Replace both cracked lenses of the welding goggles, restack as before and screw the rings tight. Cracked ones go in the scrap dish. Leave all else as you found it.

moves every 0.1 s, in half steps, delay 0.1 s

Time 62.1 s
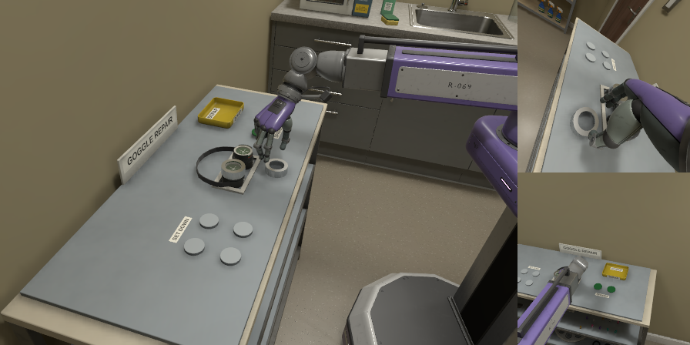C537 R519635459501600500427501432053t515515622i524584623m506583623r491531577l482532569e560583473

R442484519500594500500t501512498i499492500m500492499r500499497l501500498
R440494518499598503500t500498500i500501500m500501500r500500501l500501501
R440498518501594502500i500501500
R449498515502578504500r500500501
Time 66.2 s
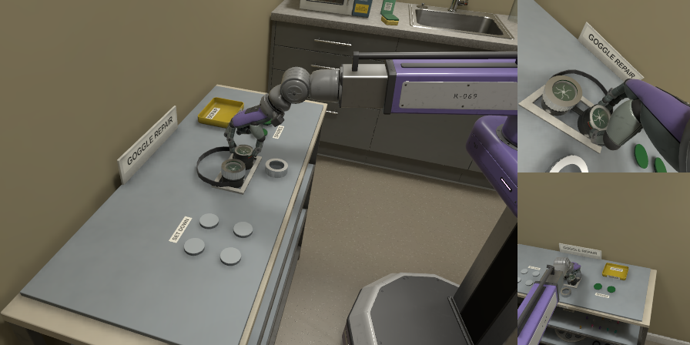C537 R500640465497600501404497529043t515516622i524574623m506575623r492529571l483531562e554587455

hold
R501498502r500500498
R501496502
R501494502
R503490501
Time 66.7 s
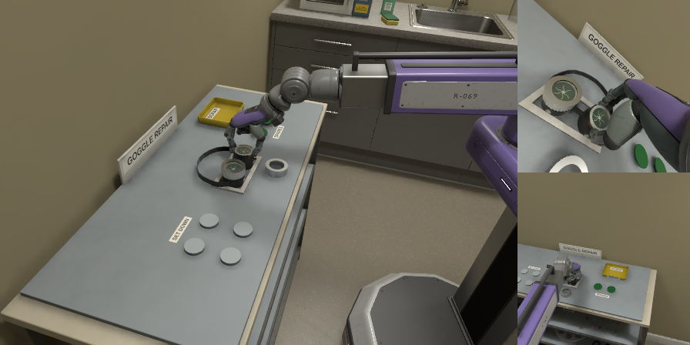C537 R500639465497600501404497529044t515516622i524574623m506575623r492529570l483531561e554587456

R503488501
R502488499
R500490500
hold
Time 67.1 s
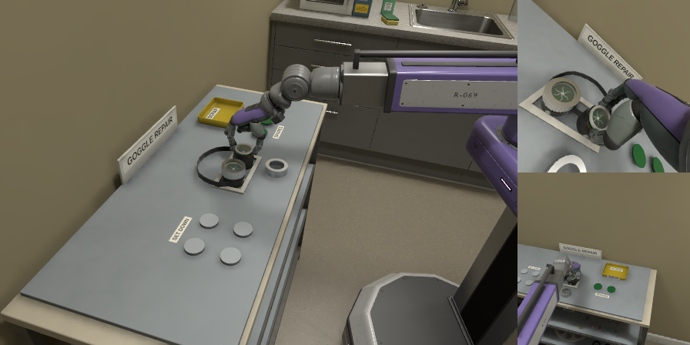C537 R500638465497600501404497529044t515516622i524574623m506575623r492529570l483531561e554586455

R501496502
hold
hold
R500490500498500496500
R499482498496500493500
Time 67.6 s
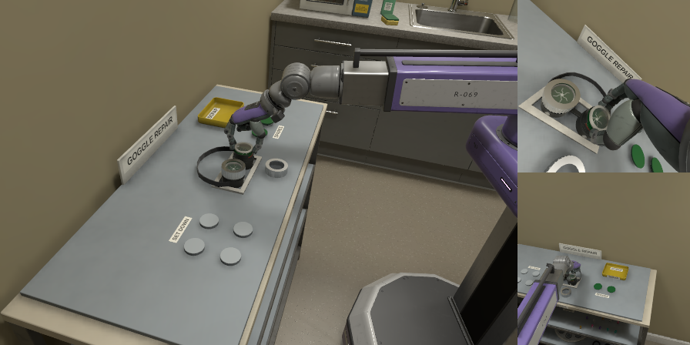C537 R500637465497600501404497529044t515516622i524574623m506575623r492529570l483531561e554585456

R497476486
R492476468
R485482445
R479490425
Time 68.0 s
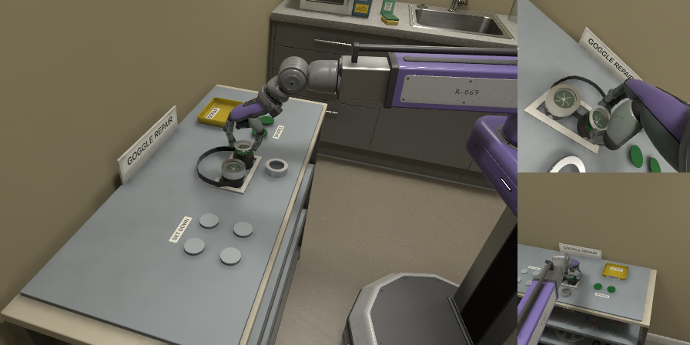C537 R499634462500600500404500529044t515516622i524574623m506575623r492529570l483531561e552582454

R473498406
R468498392
R466500387
R466502387
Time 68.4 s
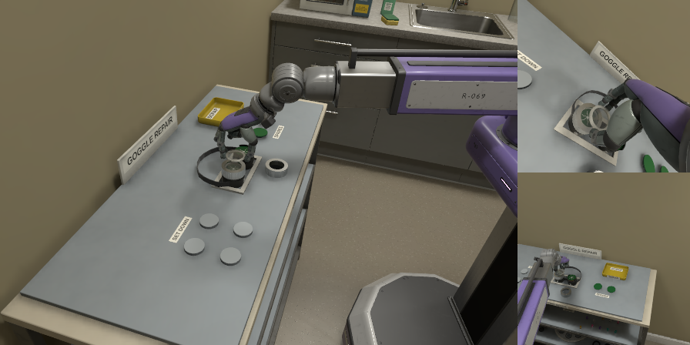C537 R494633446500600500404500529044t515516622i524574623m506575623r492529570l483531561e547581440

R468508388
R469516390
R470522396
R471528407
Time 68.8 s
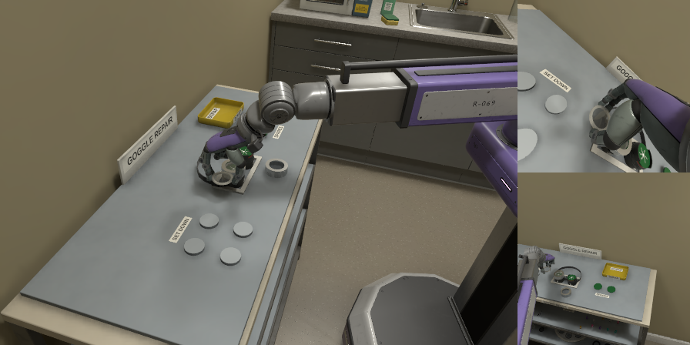C537 R488634424500600500404500529044t515516622i524574623m506575623r492529570l483531561e541582423

R479530425
R486534447
R493540470
R498544488
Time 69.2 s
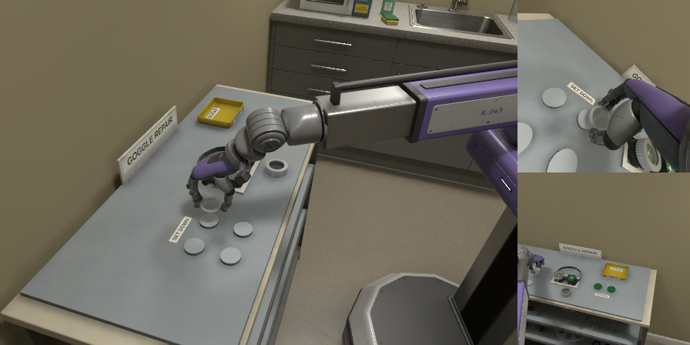C537 R483640409500600500404500529044t515516622i524574623m506575623r492529570l483531561e535587410

R500534500
R502522504
R502508504
R501502502t500505500i499497500
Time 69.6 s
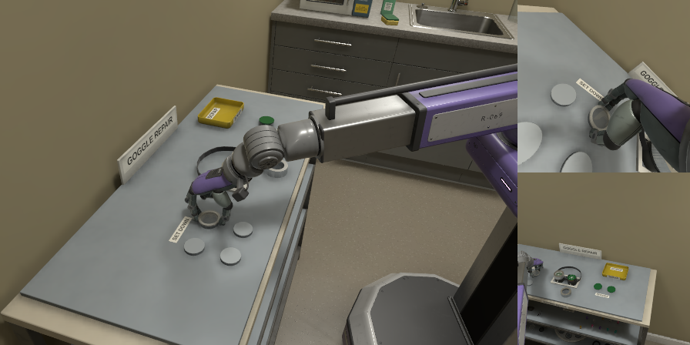C537 R483647407500600500404500529044t515516622i524574623m506575623r492529570l483531561e535593408

Rt500502500i500499500m500499500r500500499
Rt500499500i500501500m500501500r500500501
Rr499500500
Rt500499500i500501500m500501500r500500499
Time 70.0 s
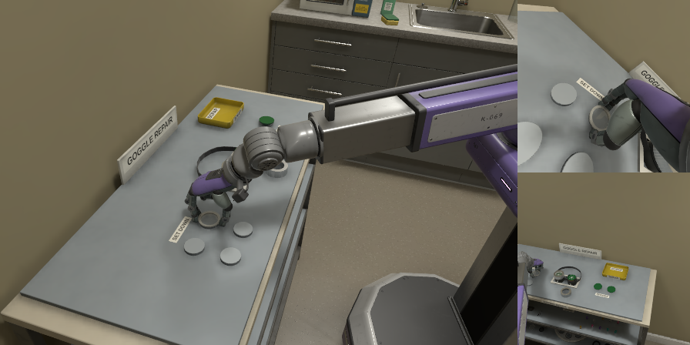C537 R482648407500600500404500529045t515514622i524574623m506575623r492529570l483531561e535594408

Ri500501500m500501500r500500499
Rt500497500i500503500m500504500
Rt500494500i500507500m500509500r500501502l500500502
Ri500507500m500507500r500501503l499501506
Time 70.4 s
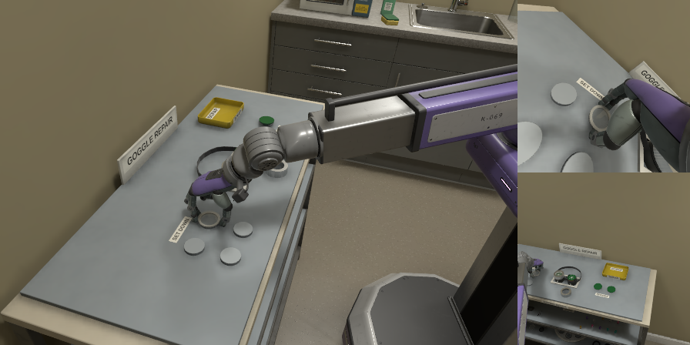C537 R482648407500600500404500529048t515513622i524576623m506577623r492529570l483531561e535594408

Rt500497500r500502505
Rt500501500r500501503l500501506
Rt500501500r500501503
Rr499501503l500501503
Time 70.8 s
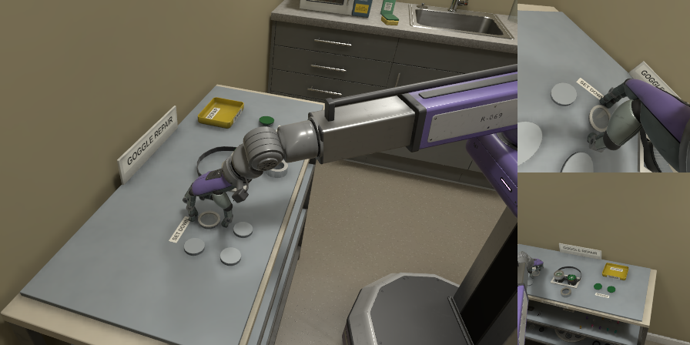C537 R482648407500600500404500529059t515509622i524583623m506584623r492531575l482532568e535594408

hold
Rl500501502
hold
R503494501
R503486501
R503472505t500501500
R504456512
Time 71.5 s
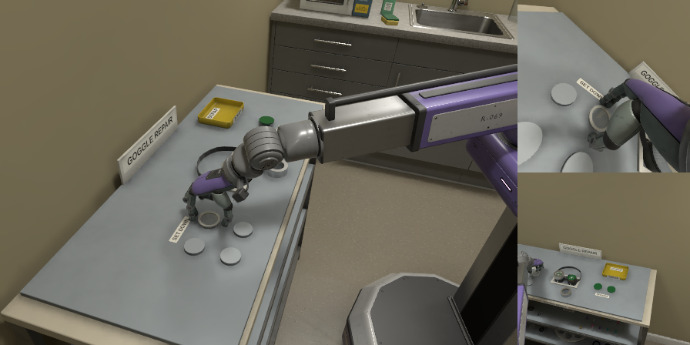C537 R483647407500600500404500529059t515509622i524583623m506584623r491532578l482533570e535593408

R509448527t500502500
R516450548t500502500
R524456571
R529462593
